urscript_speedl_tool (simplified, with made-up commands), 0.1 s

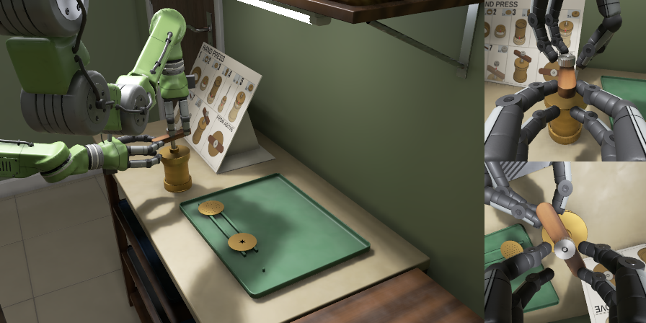R -182 511 1150, 0 100 0, -20 0 98, 31, tips 19 -23 146, 18 24 147, -18 23 146, -18 -23 147. L -242 552 1115, 77 20 61, 62 0 -78, 16, tips 19 17 148, 18 -14 147, -18 -14 147, -18 14 147. Base. Camera 683, -2 47 88, 100 3 0

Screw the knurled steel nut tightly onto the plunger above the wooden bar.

right: speedl(in_tool([-0.006, 0.012, -0.012, 0.00, 0.00, -0.75]), a=5)
right: rq_move(193)
right: set_thumb([0.000, 0.000, 0.000])
right: set_index([0.000, 0.000, 0.000])
right: set_middle([0.000, 0.000, 0.000])
right: set_ring([0.000, 0.000, 0.000])
left: speedl(in_tool([0.000, 0.000, 0.000, 0.00, 0.00, 0.00]), a=5)
left: rq_move(253)
left: set_thumb([0.000, 0.000, 0.000])
left: set_index([0.000, 0.000, 0.000])
left: set_middle([0.000, 0.000, 0.000])
left: set_ring([0.000, 0.000, 0.000])
set_base([0.000, 0.000, 0.00])
